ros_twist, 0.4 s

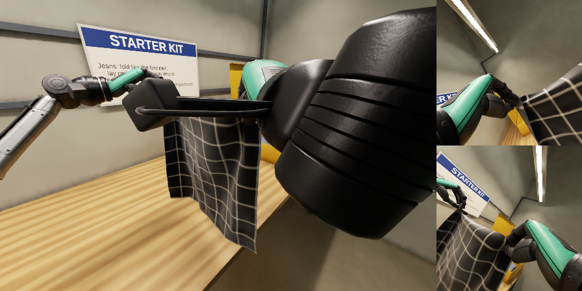R 446 -15 1255, 78 11 -61, 62 -3 79, 0, tips 14 45 122, 22 55 126, 4 53 124, -13 49 121, -27 51 109. L 636 208 1267, 52 -65 -56, -40 40 -83, 0, tips 15 -42 123, 21 -56 125, 4 -55 125, -13 -52 121, -28 -54 109. Base. Head 5 14. Camera 162 8 1312, 92 8 -38, 9 -100 -1

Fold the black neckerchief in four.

right_twist: {linear: {x: -0.002, y: -0.002, z: -0.015}, angular: {x: 0.00, y: 0.02, z: 0.00}}
right_gripper: {position: 0.000}
right_thumb: {thumb_x: 0.000, thumb_y: 0.000, thumb_z: 0.000}
right_index: {index_x: 0.000, index_y: 0.000, index_z: 0.000}
right_middle: {middle_x: 0.000, middle_y: 0.000, middle_z: 0.000}
right_ring: {ring_x: 0.000, ring_y: 0.000, ring_z: 0.000}
right_little: {little_x: 0.000, little_y: 0.000, little_z: 0.000}
left_twist: {linear: {x: 0.000, y: 0.002, z: -0.013}, angular: {x: 0.02, y: 0.01, z: -0.19}}
left_gripper: {position: 0.000}
left_thumb: {thumb_x: 0.000, thumb_y: 0.000, thumb_z: 0.000}
left_index: {index_x: 0.000, index_y: 0.000, index_z: 0.000}
left_middle: {middle_x: 0.000, middle_y: 0.000, middle_z: 0.000}
left_ring: {ring_x: 0.000, ring_y: 0.000, ring_z: 0.000}
left_little: {little_x: 0.000, little_y: 0.000, little_z: 0.000}
cmd_vel: {linear: {x: 0.000, y: 0.000}, angular: {z: 0.000}}
head: {pan: 0.00, tilt: 0.00}
